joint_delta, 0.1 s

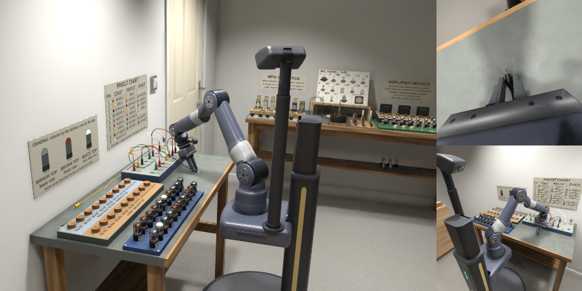R joints 31 45 75 -10 85 -20, 400 -251 20, -44 6 -90, 14 99 0, 18. Torso joints 378. Base. Camera -168 1675 767, 21 -93 -29, -97 -23 3

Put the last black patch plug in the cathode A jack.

R500500500498500496482
